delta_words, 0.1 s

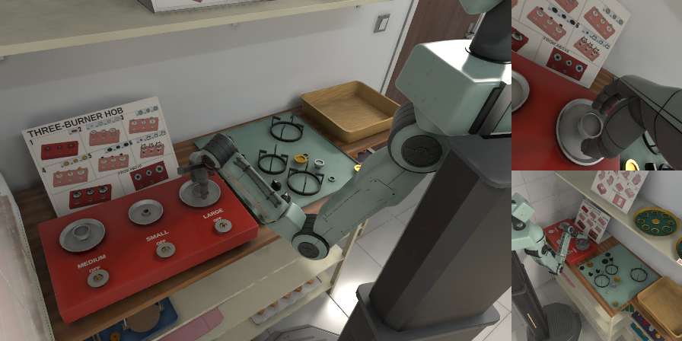R -106 795 831, 0 100 0, -35 0 94, 63, tips 19 14 149, 31 97 150, 8 97 150, -14 50 72. Base. Camera 909, 6 65 76, 100 -9 0

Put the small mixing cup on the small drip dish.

R right 20 up 16 away 12 cw 1 open 1t500500500i499500500m500501500r501499506
